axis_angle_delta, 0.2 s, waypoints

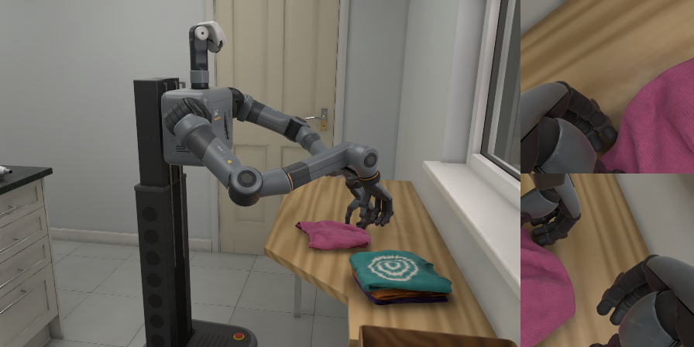R 648 -116 117, -14 -15 -98, 69 70 -20, 30, tips 17 23 123, 26 70 125, 6 70 125, -15 71 121. L 598 49 35, -38 -9 -92, -90 -19 39, 30, tips 17 -24 124, 26 -70 125, 6 -70 124, -15 -71 121. Base. Camera 626 -1461 614, -23 94 -26, 97 24 0

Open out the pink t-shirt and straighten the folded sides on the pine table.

right position: 0.0 0.0 0.0; rotation: -0.64 0.57 -0.52 0.3; gripper: 3.1; thumb: 0.0 -0.1 0.0; index: 0.0 0.1 0.0; middle: 0.0 0.1 0.0; ring: 0.0 0.0 0.0
left position: 0.0 0.0 -0.6; rotation: 0.03 -0.13 -0.99 0.8; gripper: 3.0; thumb: 0.0 0.1 0.0; index: 0.0 0.0 0.0; middle: 0.0 0.0 0.0; ring: 0.0 -0.1 0.0
base: 0.0 0.0 0.0
